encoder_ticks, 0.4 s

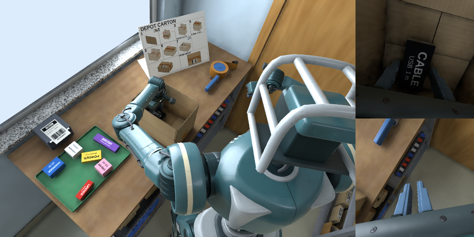R joints 66 50 -67 116 -123 90 61, 487 -208 220, 39 -2 -92, -2 -100 2, 12. L joints 63 29 -78 60 -110 77 -103, 560 228 36, 0 0 -100, -72 69 0, 58. Torso joints 448. Base. Camera -160 312 1038, 55 -16 -82, -15 -98 9
2796,2617,1286,3369,646,3071,2739,12,2761,2376,1165,2730,798,2926,876,58,448,0,0,2048

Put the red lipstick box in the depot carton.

2796,2618,1286,3369,646,3071,2739,12,2867,2436,1197,2862,849,3069,930,58,448,0,0,2048
